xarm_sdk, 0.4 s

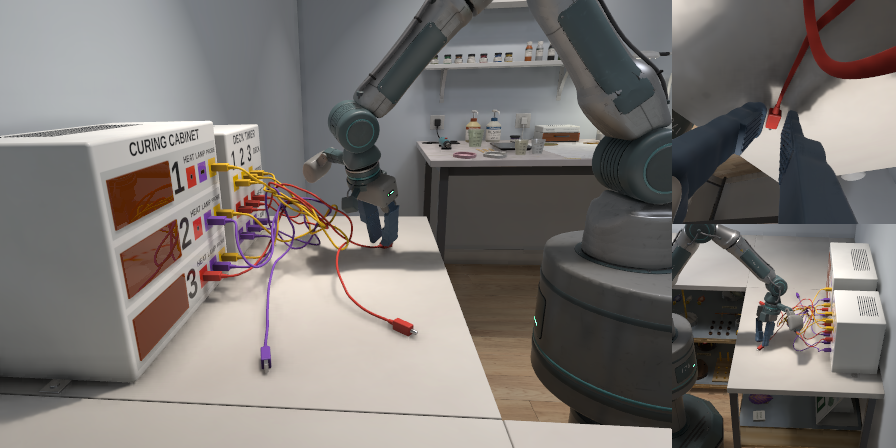R 481 131 29, -3 -39 -92, 94 -32 10, 21. Base. Camera 164 904 314, 45 -84 -30, -88 -47 -3
arm.set_servo_cartesian([480.8, 130.7, 29.4, 173.7, 21.9, 68.8])
arm.set_gripper_position(195)
base.move(0.0, 0.0, 0.0)

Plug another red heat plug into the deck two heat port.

arm.set_servo_cartesian([475.7, 124.3, 16.5, 173.7, 21.9, 68.8])
base.move(0.1, 0.1, 0.0)
